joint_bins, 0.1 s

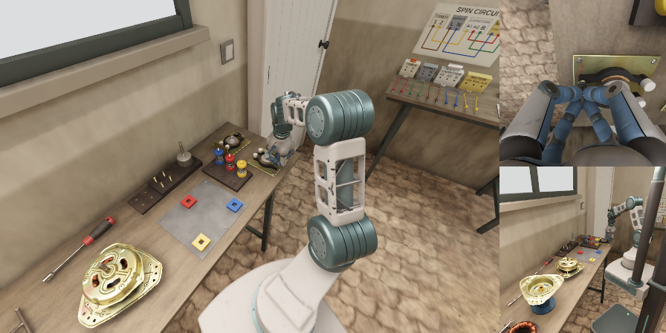R joints 77 -64 23 104 8 45 -1, 500 -294 900, 11 -13 -99, 94 -30 15, 9, tips 0 -14 156, 13 0 157, 0 14 156, -14 0 156. Torso joints 559. Base. Camera 10 124 1532, 60 -34 -73, -49 -87 0

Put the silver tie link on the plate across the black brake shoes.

127 134 131 122 121 135 128 0 128 128 128 128 128 128 128 128 128 128 128 128 128 128 128 128
